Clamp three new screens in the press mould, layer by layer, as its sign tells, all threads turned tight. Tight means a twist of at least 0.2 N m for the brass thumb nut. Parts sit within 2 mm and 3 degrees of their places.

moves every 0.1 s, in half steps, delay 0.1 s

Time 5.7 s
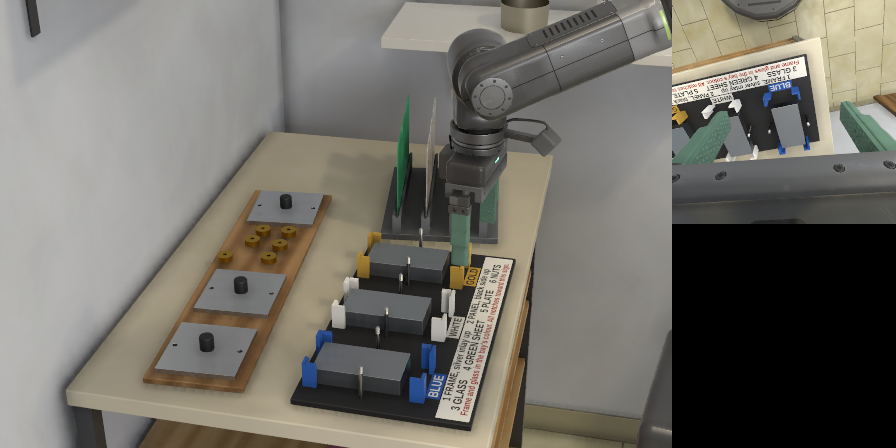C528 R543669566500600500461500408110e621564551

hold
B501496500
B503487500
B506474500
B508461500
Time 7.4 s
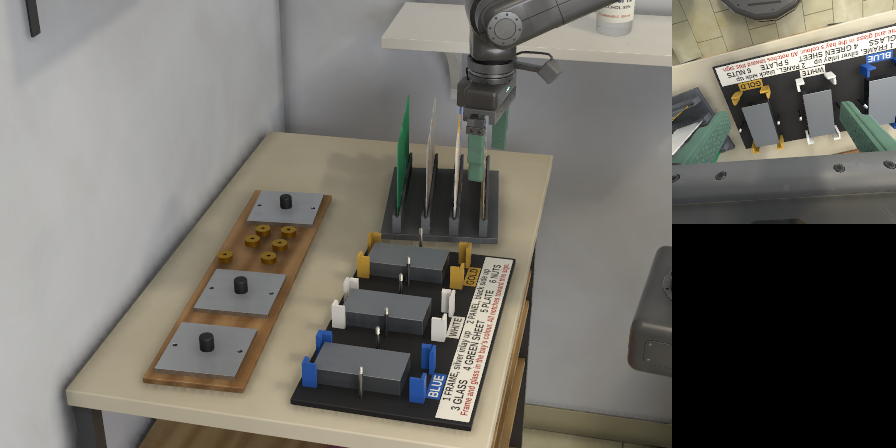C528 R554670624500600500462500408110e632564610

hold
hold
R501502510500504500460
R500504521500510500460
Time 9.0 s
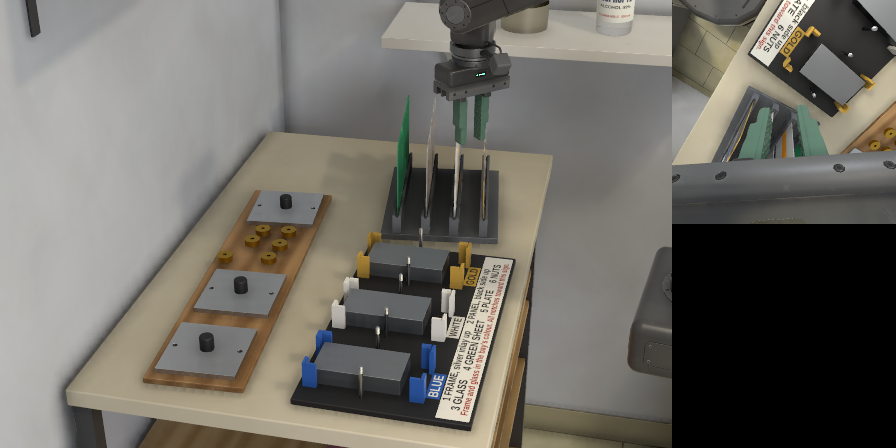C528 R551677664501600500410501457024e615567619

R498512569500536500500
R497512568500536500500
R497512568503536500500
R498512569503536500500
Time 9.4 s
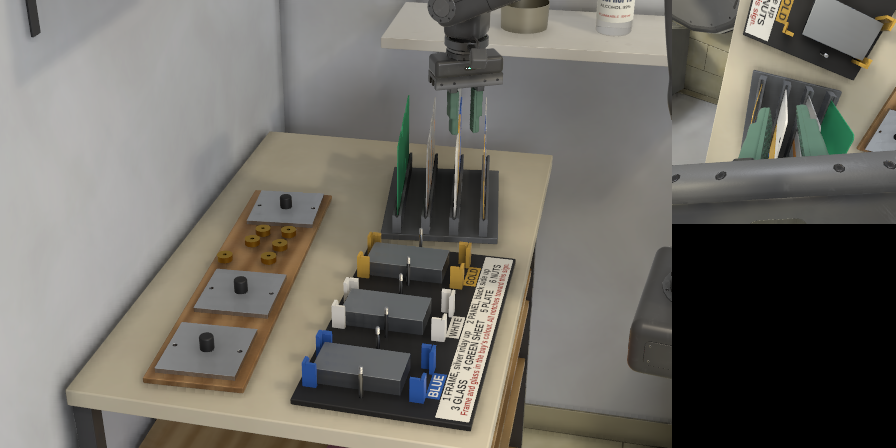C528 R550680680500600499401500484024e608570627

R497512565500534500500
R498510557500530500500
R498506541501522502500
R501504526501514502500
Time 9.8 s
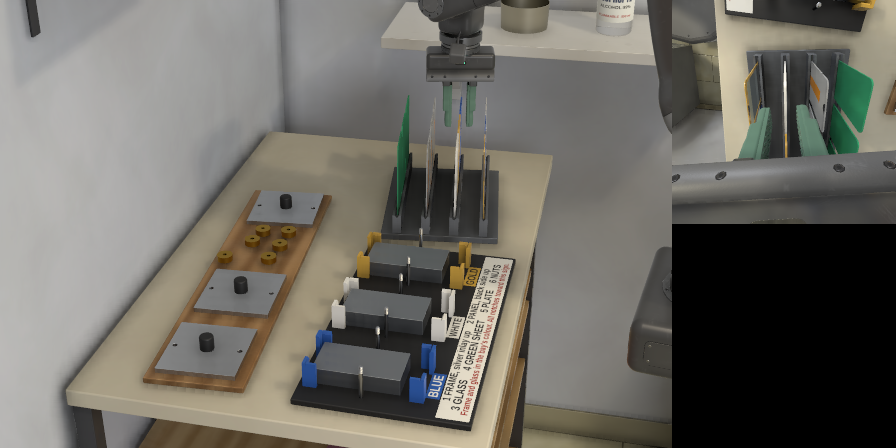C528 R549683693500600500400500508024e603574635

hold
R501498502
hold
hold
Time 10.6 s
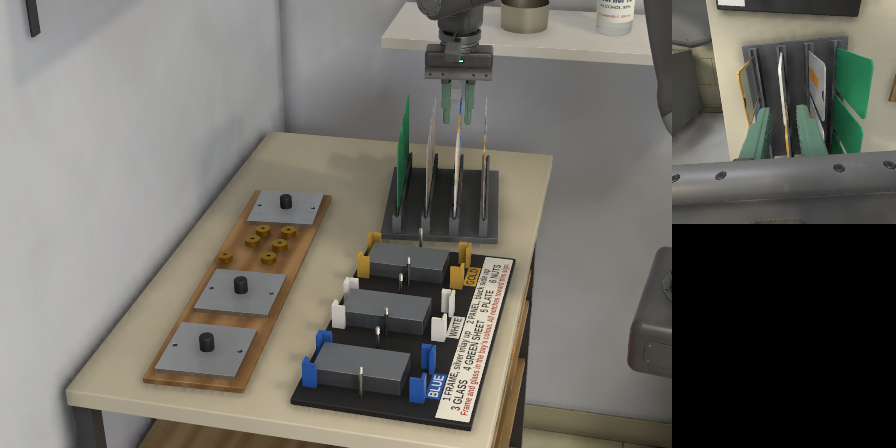C528 R549683696500600500401500513024e602575638

R503540497
R502548499
R502544499
R502530499
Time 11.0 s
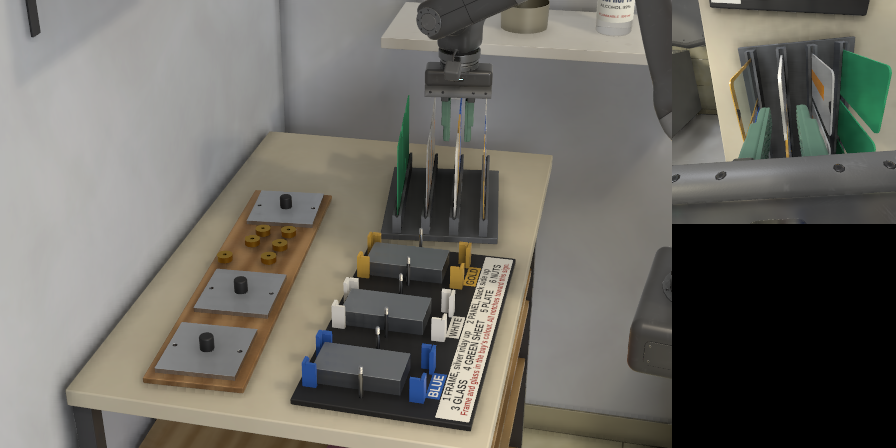C528 R549692696500600500401500513024e598577640

R502516499
hold
hold
R502498499500500500476
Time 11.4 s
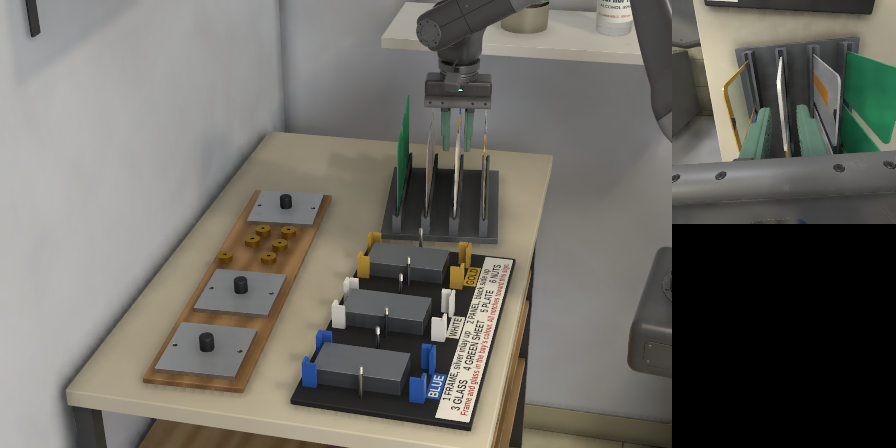C528 R549696696500600500401500513024e596578642

hold
hold
hold
hold
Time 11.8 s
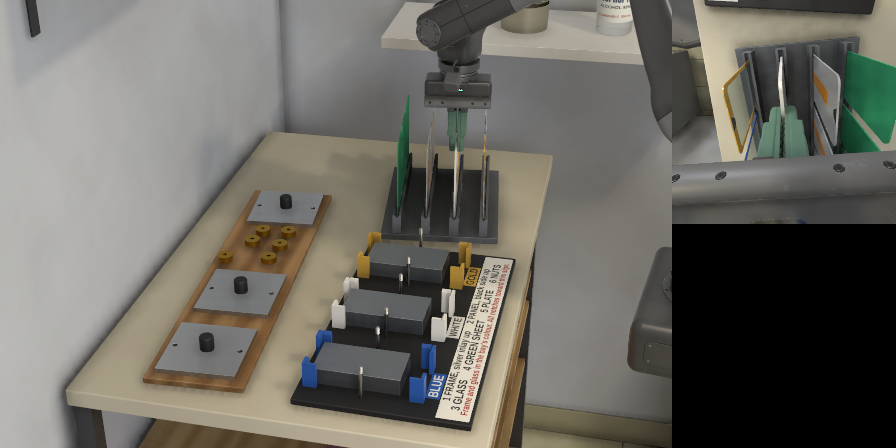C528 R549696696500600500401500513002e596578642

hold
hold
R502498496
R503496495
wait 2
R500498497500500500500
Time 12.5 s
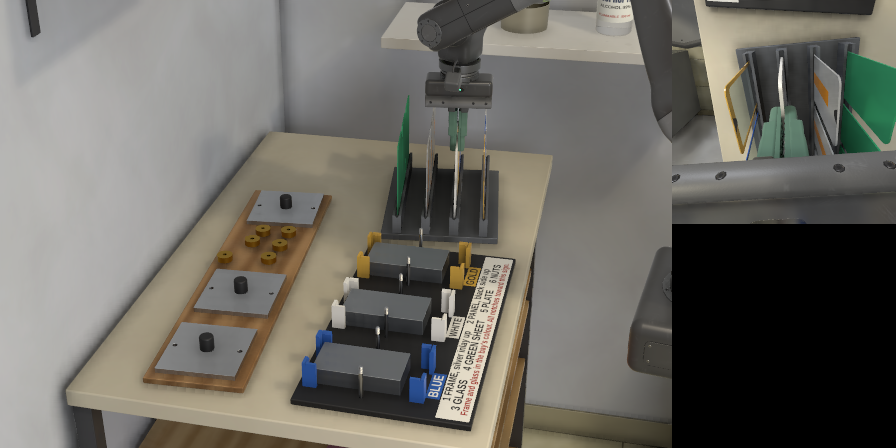C528 R550695696500600500401500513002e597578641

hold
R502496499
R503486497
R503468497
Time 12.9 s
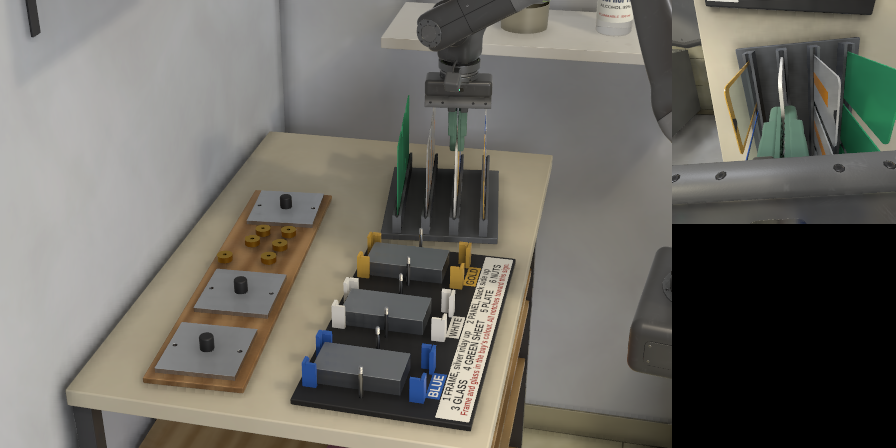C528 R550695696500600500401500513002e597578641

R500442497
R500422494
R499422483501500504500
R494438465503502510500
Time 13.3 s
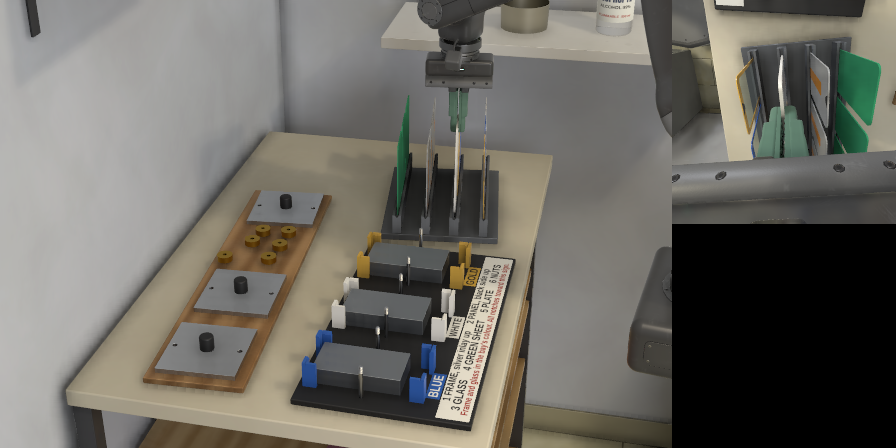C528 R550684695500600500401500513002e602575637

R486470441506504519500
R481498419508504525500
R478516406509506529500
R477524399509506532500
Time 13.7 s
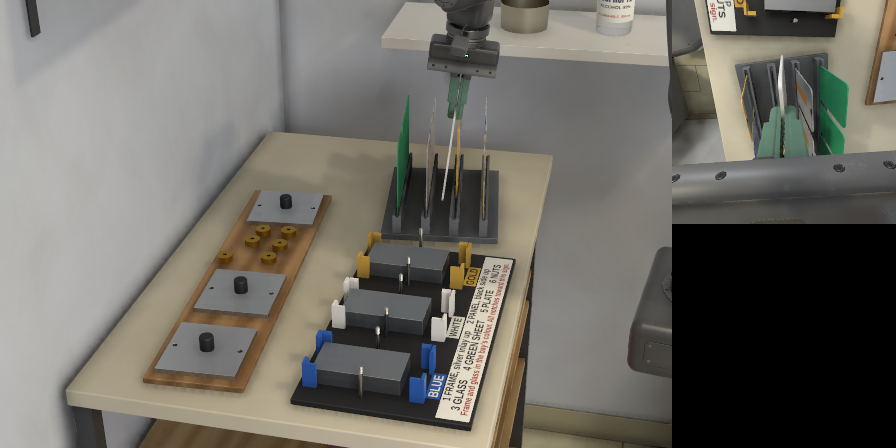C528 R547677683487599504402487515002e611569627

R477528399506504535500
R477530399504502536500
R476532397503500537500
R476532397501496536500
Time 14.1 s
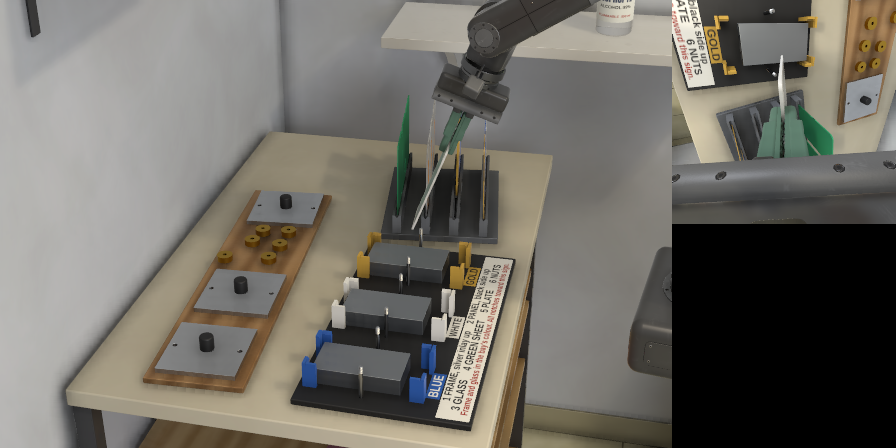C528 R541683662463592511409462517002e619566617

R476530400500492534500
R475530403497488534500
R476530407499486533500
R477528414500488528500
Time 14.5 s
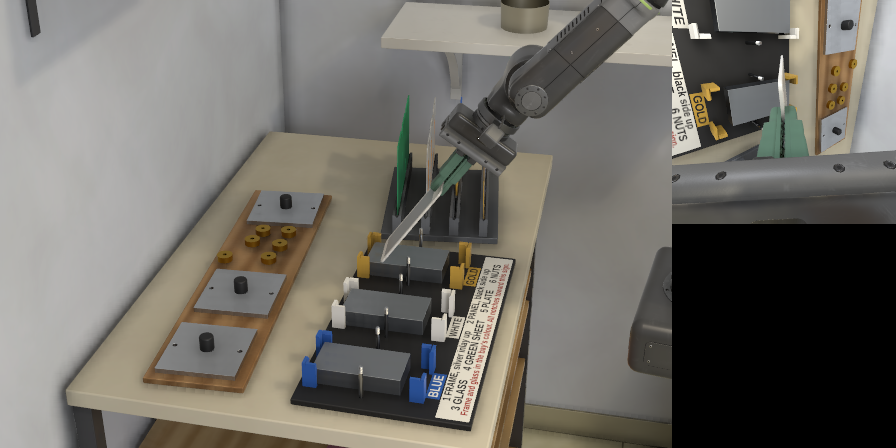C528 R536689640440580508421440512002e617566613

R478524419502498527500
R480520427502510524500
R484516440504518520500
R488514452504520515500
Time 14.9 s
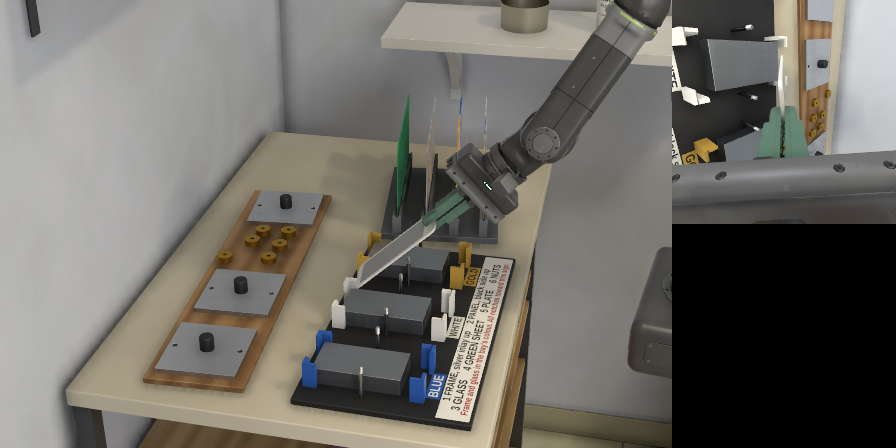C528 R531695623425565509435424511002e606569606

R494512465505516509500
R498506479504510505500
R498502491
hold
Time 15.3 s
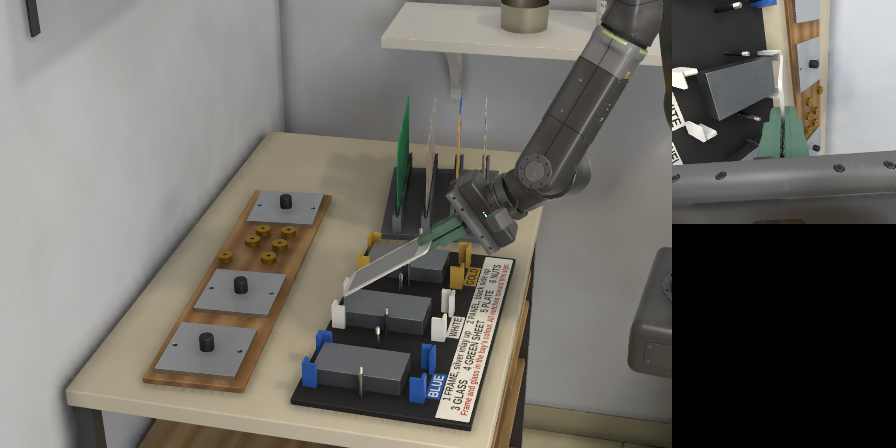C528 R529697615422559520443419515002e600572599

hold
hold
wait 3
R503500503
hold
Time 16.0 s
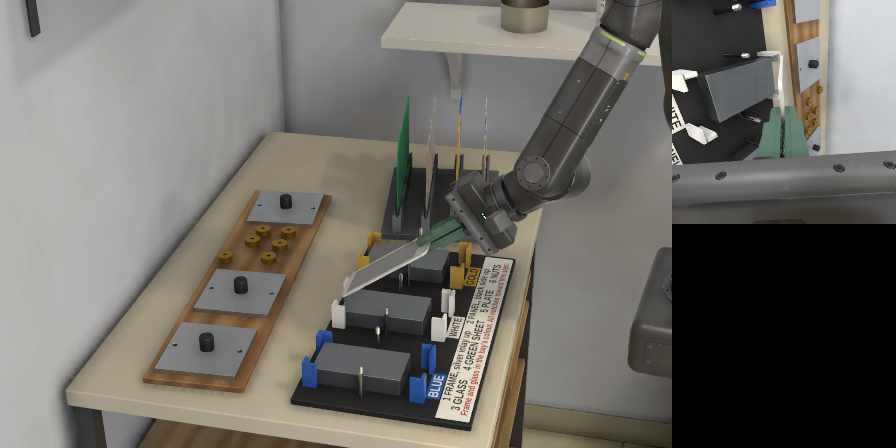C528 R529698615422559521443419515002e599572598

hold
R500498500
hold
R500506503500502500500
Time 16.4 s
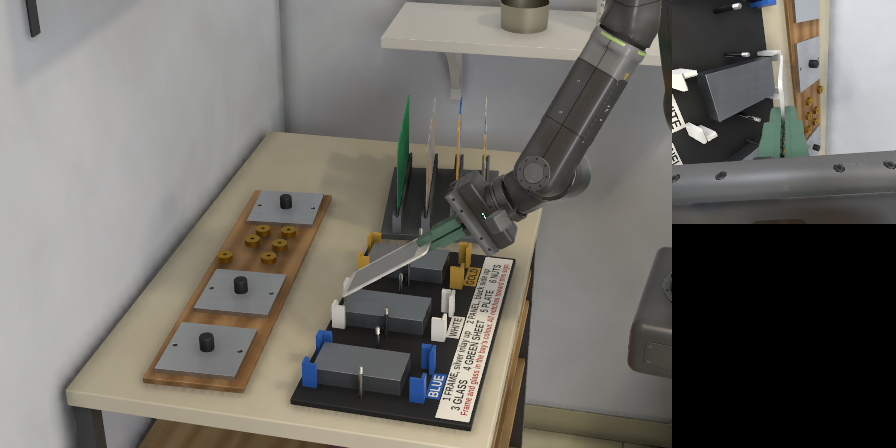C528 R529698615422559521443419515002e599572598

R498522504
R495528504
R497524503
R500514503498500501518
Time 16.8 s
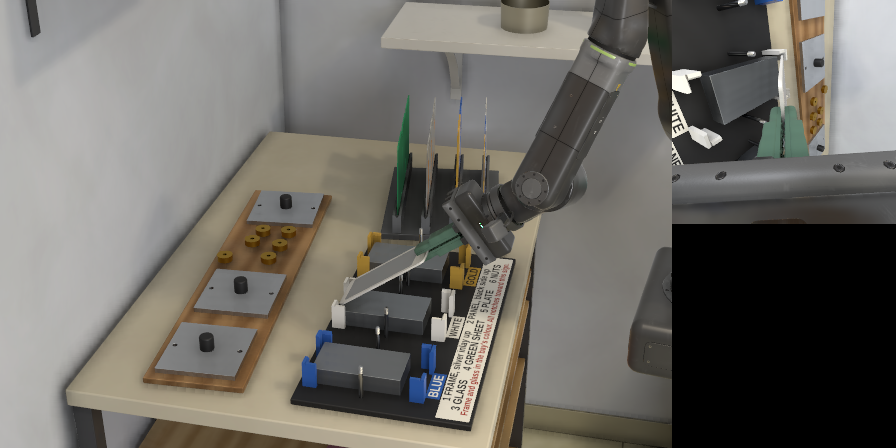C528 R528702615422559521443419515002e593575597

hold
hold
hold
hold
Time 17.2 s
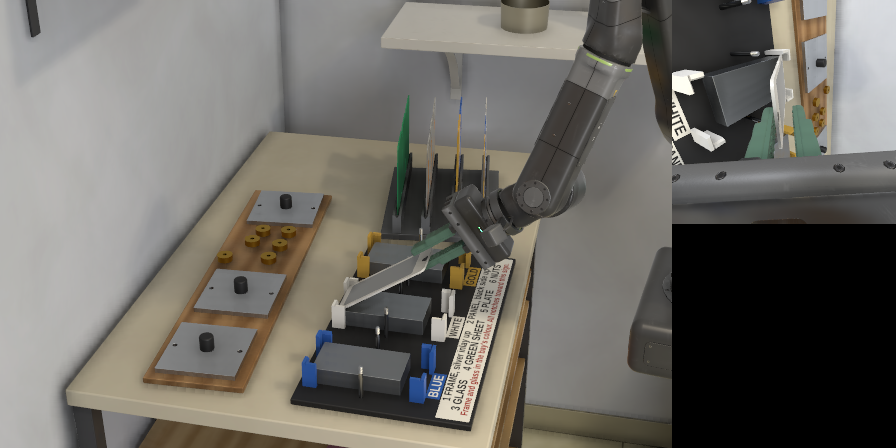C528 R528704616422559521443419516020e590577596

hold
R504508499
R513526497
R519542494
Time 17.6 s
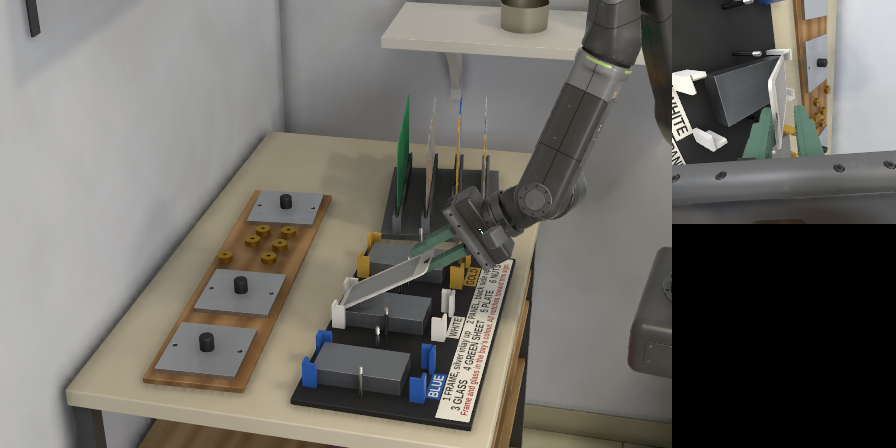C528 R529705615422559521443419516020e589577595

R525554495
R525554495
R520544496
R517532496
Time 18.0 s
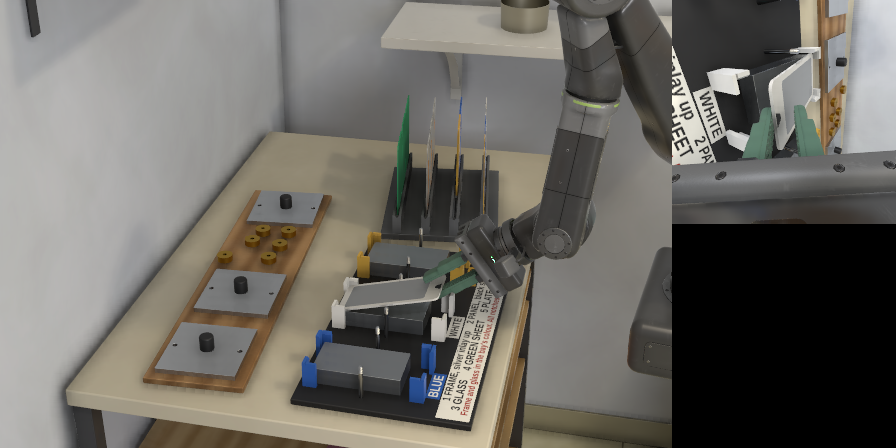C528 R534716614422559521443419516020e576588587

R517522499
R517514499
R516510497
R516506497
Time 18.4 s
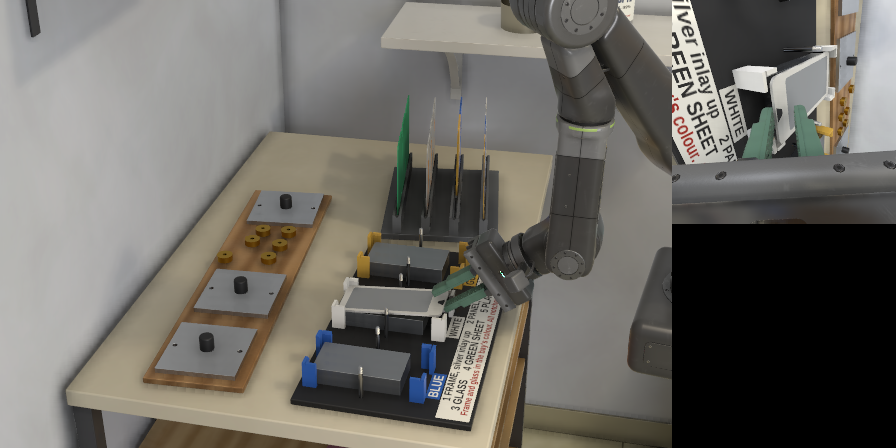C528 R537721613422559521443419516020e569595582

R513500497
R510498499
hold
hold
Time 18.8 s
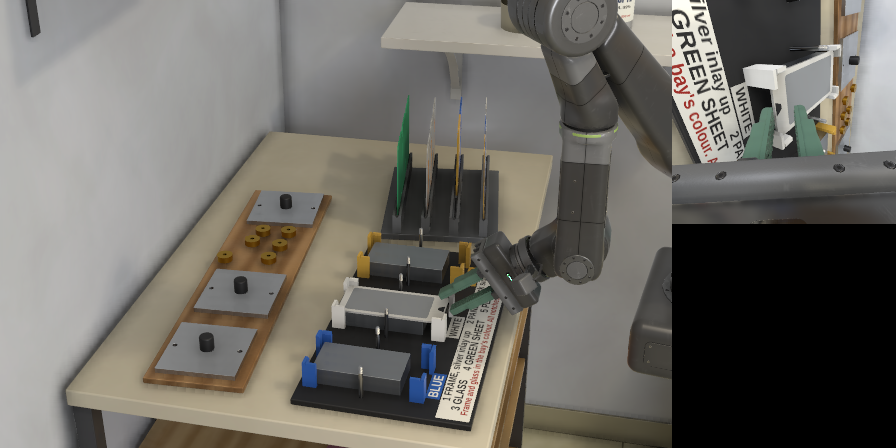C528 R539721613422559521443419516020e568597579

hold
R504486499
R508472501500500500504
R512454511500498497500
R512444527496498493500
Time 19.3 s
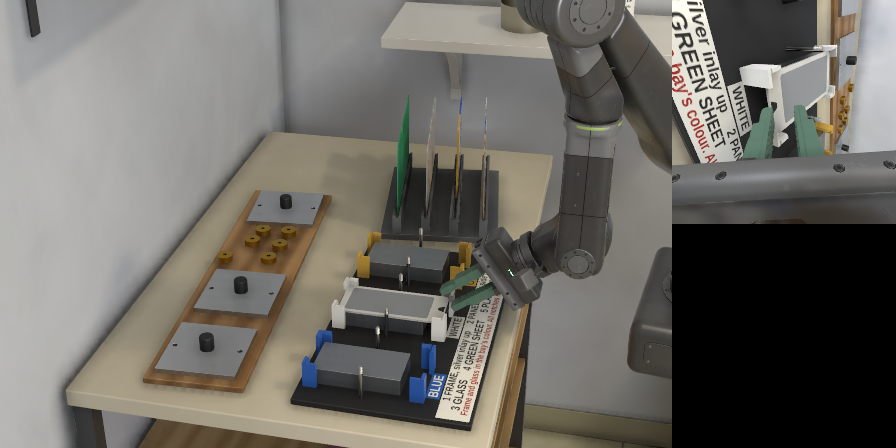C528 R540718613422559521443419516020e571593581

R513446552492496488500
R514456575490492482500
R512464592492490478500
R514470601498490476500
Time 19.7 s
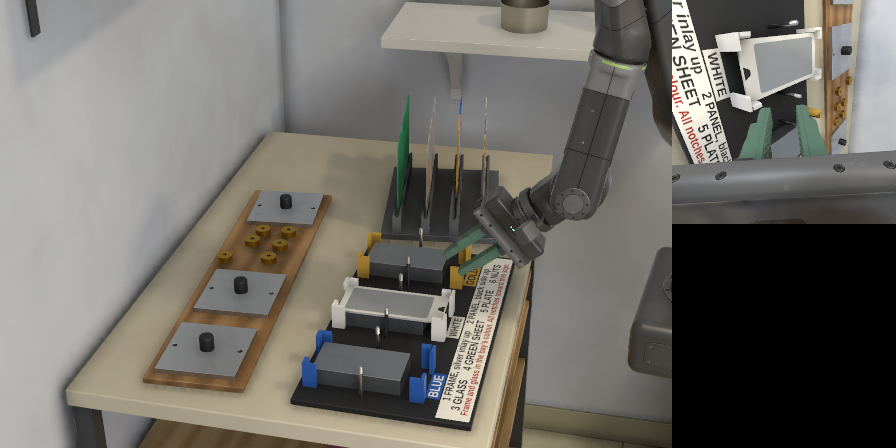C528 R542708623427567515436425517024e590576600

R514472603504494473500
R513472605507500471500
R513470605505504469500
R511470606505508469500
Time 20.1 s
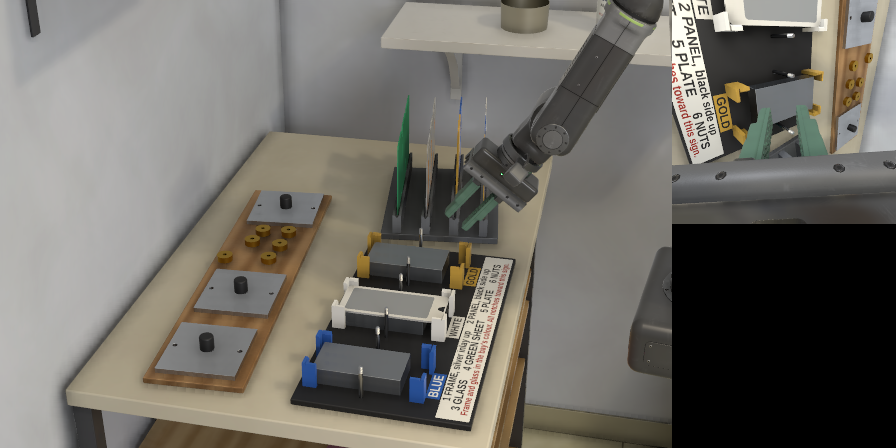C528 R545701645441580513421440514024e607569616

R512472610503506469500
R511474609498504470500
R510474604495502473500
R508476603494500474500
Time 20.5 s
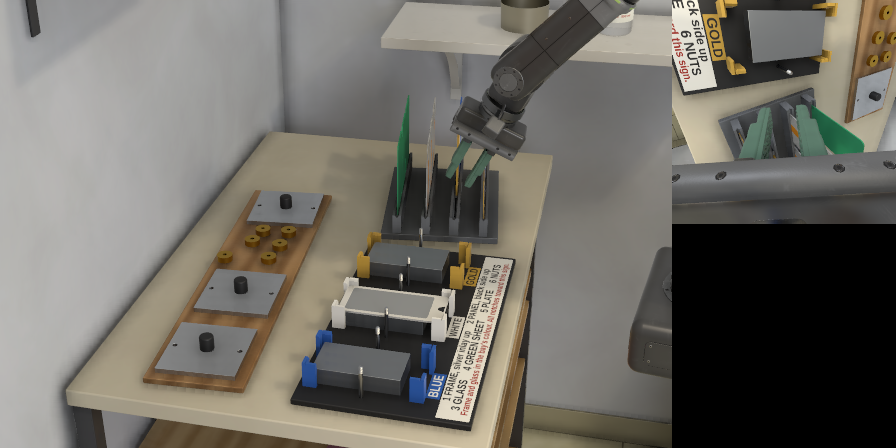C528 R548695668461591515410459516024e613568622

R507476601491498474500
R509476600489496475500
R509476600491494477500
R510476599491494477500
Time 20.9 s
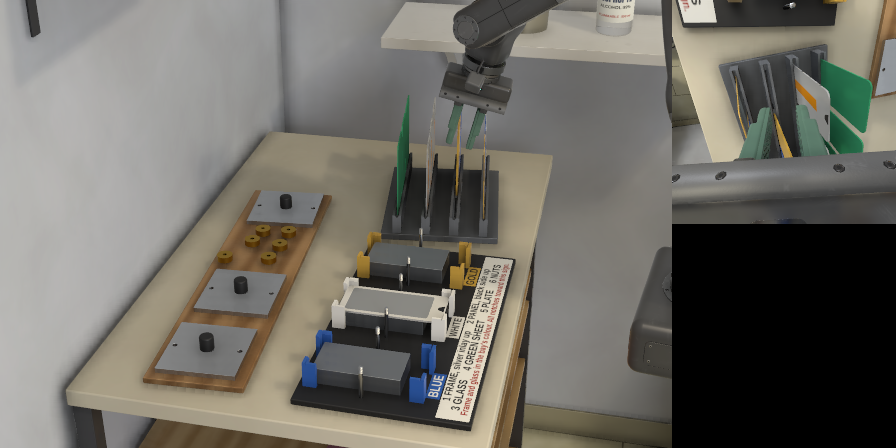C528 R550689691480598509404478517024e608571633

R511476593492496478500
R510478583493496480500
R506484560496496485500
R504490536498498491500
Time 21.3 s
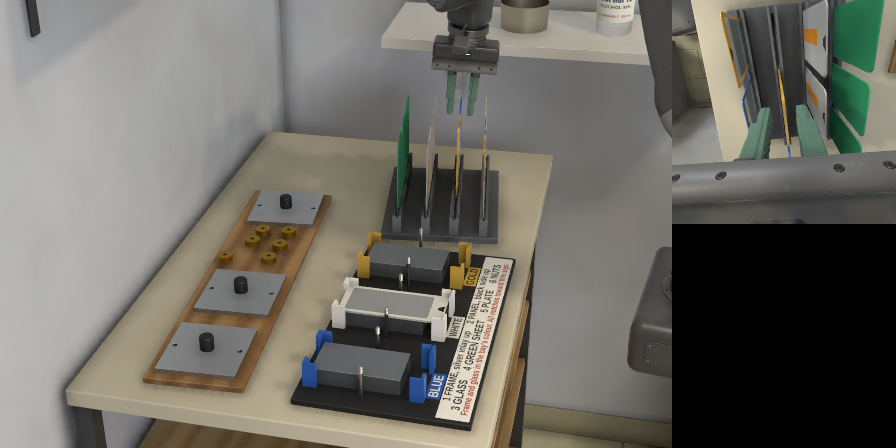C528 R552684712496600501401496514024e601578646

R503494516
hold
hold
hold
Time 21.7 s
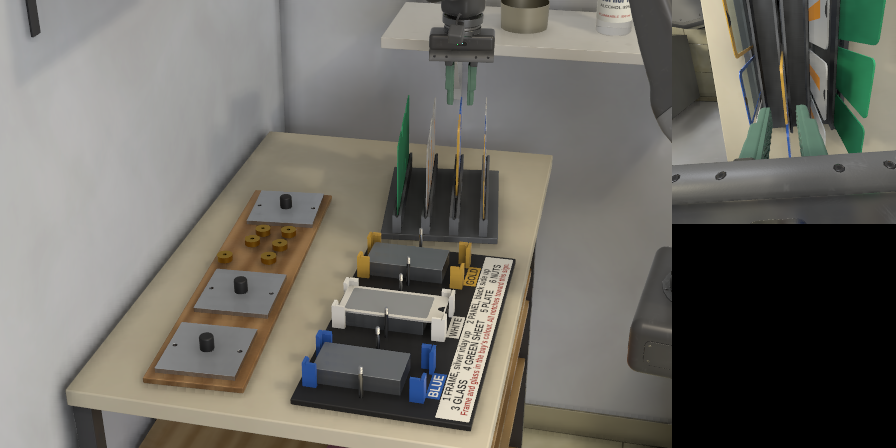C528 R553683718500600500401500513024e599580650

hold
hold
R500498494
hold
hold
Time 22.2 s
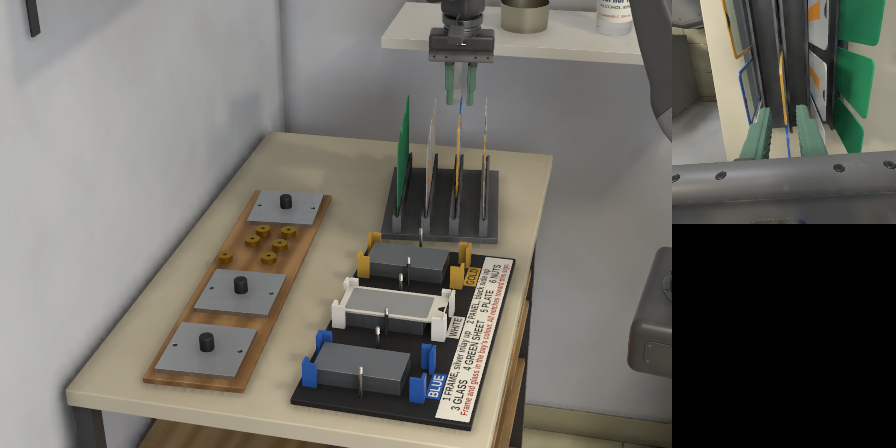C528 R552683717500600500401500513024e599580650

hold
R500516497
R500534497
R502546496
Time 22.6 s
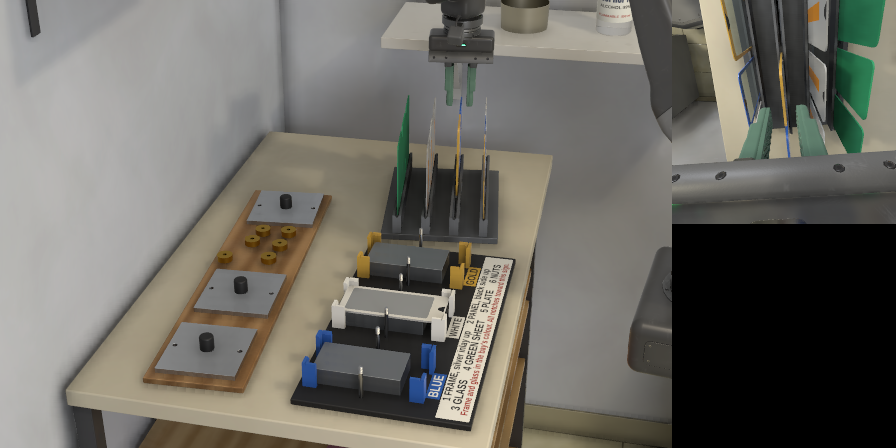C528 R552684717500600500401500513024e598581650

R503546497500498500500
R503536497
R500522497500500500500
R500510497
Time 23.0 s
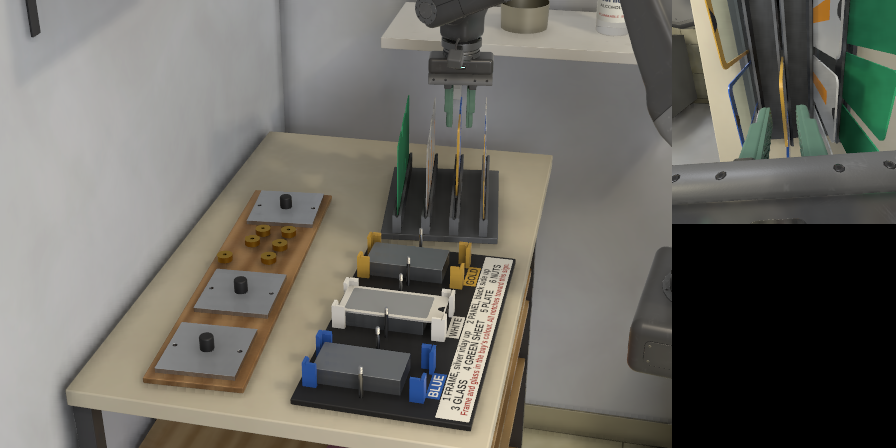C528 R552694717500600500401500512024e595583653

hold
hold
R502496499500500500476
hold
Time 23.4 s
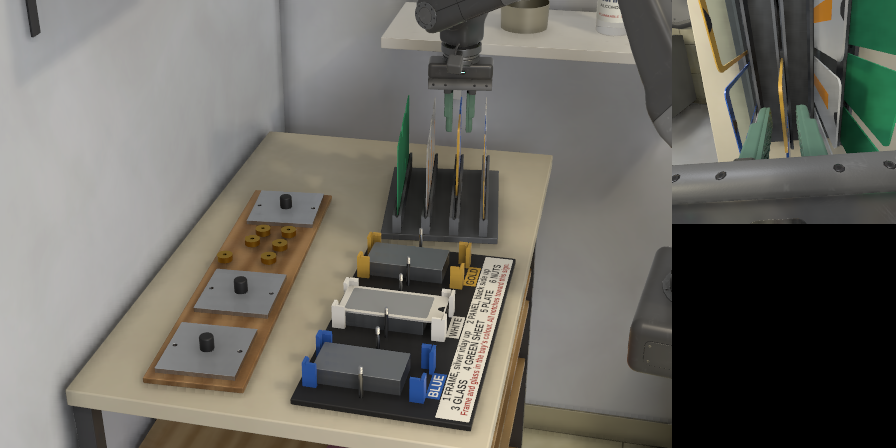C528 R552695717500600500401500513024e595584653

hold
hold
hold
hold
